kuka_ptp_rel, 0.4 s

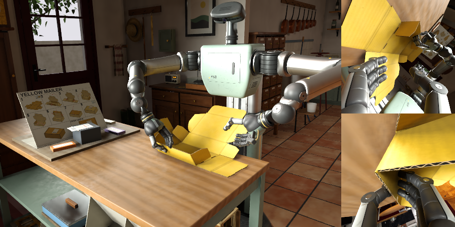R joints 85 31 -99 84 -56 24 -20, 553 -33 46, -15 55 -82, -95 13 27, 0, tips 0 -10 144, 23 8 145, 0 5 146, -23 3 144. L joints 85 78 -97 107 -47 47 -109, 447 237 140, -6 -86 -51, 51 -47 72, 50, tips 0 35 145, 23 -33 147, 0 -33 147, -23 -33 147. Torso joints 722. Base. Camera 1420 765 510, -72 -64 -25, -66 75 -3

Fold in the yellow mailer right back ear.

R: PTP_REL {A1 0.01, A2 0.04, A3 0.01, A4 0.08, A5 0.00, A6 -0.03, A7 0.03}
R: GRIP(0.2)
R: SET_thumb({thumb_x 0.0, thumb_y -1.7, thumb_z 0.9})
R: SET_index({index_x 0.0, index_y 0.9, index_z 1.6})
R: SET_ring({ring_x 0.0, ring_y -2.0, ring_z -0.7})
L: PTP_REL {A1 -5.19, A2 2.46, A3 -3.97, A4 0.09, A5 2.12, A6 2.18, A7 -15.61}
L: GRIP(50.0)
